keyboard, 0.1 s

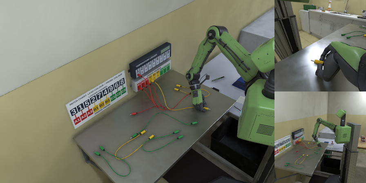R 328 1035 1006, 44 88 -18, -36 -1 -93, 1, tips 19 35 105, 20 58 108, 6 43 68, -10 40 60. Base. Camera 1030, -5 65 76, 100 8 0

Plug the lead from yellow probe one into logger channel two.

> x1
